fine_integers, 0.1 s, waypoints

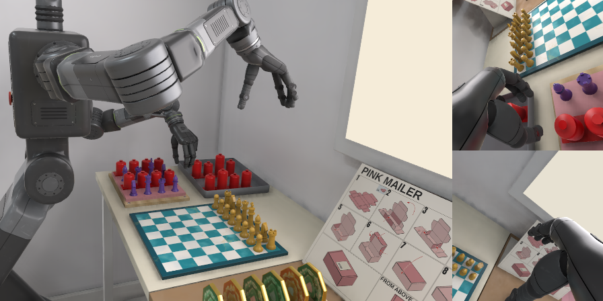R 434 -344 411, 5 0 -100, 100 0 5, 96, tips 15 -12 123, 21 106 124, 4 106 125, -13 107 122, -28 104 102. L 408 134 108, 4 -4 -100, -30 95 -5, 46, tips 15 -16 125, 23 -77 125, 7 -77 126, -10 -40 66, -21 -39 59. Base. Camera -52 -1155 565, 42 86 -28, 91 -42 7
43382,-34376,41133,21950,22000,585,9600,1497,-1204,12306,2110,10564,12424,396,10632,12533,-1254,10667,12163,-2814,10435,10223,40809,13363,10812,-4738,30754,-754,4584,1468,-1646,12452,2344,-7744,12538,663,-7716,12553,-981,-4027,6595,-2145,-3894,5854,0,0,0

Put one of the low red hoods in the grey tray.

43383,-34373,41157,21969,22002,448,9600,1492,-1200,12307,2112,10562,12425,393,10631,12533,-1256,10666,12164,-2816,10434,10224,33207,15148,9596,-6769,30521,-769,4623,1460,-1670,12451,2329,-7790,12534,660,-7723,12549,-992,-4069,6547,-2063,-3895,5951,59,26,6
